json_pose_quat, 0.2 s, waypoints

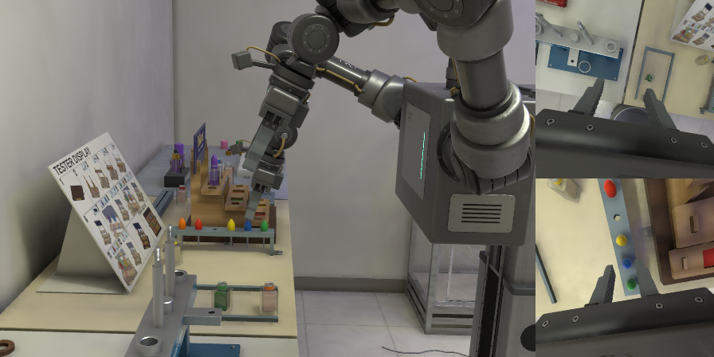R 479 -163 105, 32 1 -95, 1 -100 0, 32. L 457 290 333, 42 0 -91, 0 -100 0, 62. Base. Camera 416 1228 529, 2 -97 -24, -100 -2 2
{"right": {"position": [0.479, -0.163, 0.105], "rotation": [0.002, -0.987, -0.003, -0.160], "gripper": 0.032}, "left": {"position": [0.457, 0.290, 0.333], "rotation": [0.002, 0.976, 0.001, 0.218], "gripper": 0.062}, "base": [0.000, 0.000, 0.000]}

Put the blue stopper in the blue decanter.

{"right": {"position": [0.478, -0.164, 0.101], "rotation": [0.001, -0.987, -0.003, -0.159]}, "left": {"position": [0.457, 0.290, 0.332]}}
